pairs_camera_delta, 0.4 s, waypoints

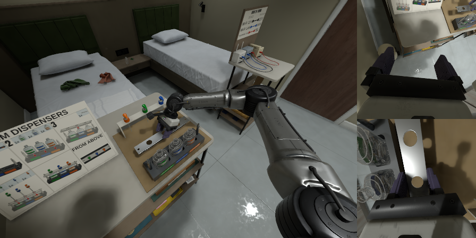R -78 66 653, -38 82 42, -64 -56 52, 46. L -394 396 38, -15 -13 98, 97 -23 12, 94. Base. Head -49 47. Camera 623, 0 -68 -74

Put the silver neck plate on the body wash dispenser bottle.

R: position x=+28 y=-23 z=-75 rotation rx=-0.1 ry=-0.1 rz=+0.0 grip=-10 | L: position x=+0 y=+0 z=+0 | base forward=+0 left=-1 turn_left=+0.0
